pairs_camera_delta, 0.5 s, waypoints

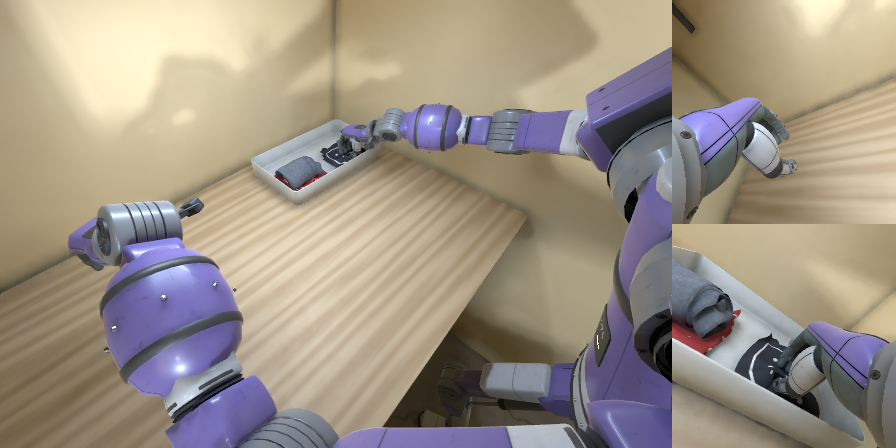R 35 -234 1013, -21 52 83, -67 -70 26, 19, tips 15 29 124, 21 64 125, 4 63 125, -13 63 122. L -357 63 513, -25 59 77, 88 48 -8, 35, tips 15 -22 124, 21 -72 125, 4 -72 125, -12 -72 121. Base. Camera 596, 2 -69 -72

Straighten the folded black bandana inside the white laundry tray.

R: position x=+4 y=-6 z=-13 rotation rx=-3.6 ry=+2.3 rz=-2.3 grip=+10 thumb thumb_x=+0 thumb_y=-5 thumb_z=+0 index index_x=+0 index_y=+5 index_z=+0 middle middle_x=+0 middle_y=+7 middle_z=+1 ring ring_x=+0 ring_y=+7 ring_z=+0 | L: grip=+1 thumb thumb_x=+0 thumb_y=+0 thumb_z=+0 middle middle_x=+0 middle_y=+0 middle_z=+0 ring ring_x=+0 ring_y=+0 ring_z=+0
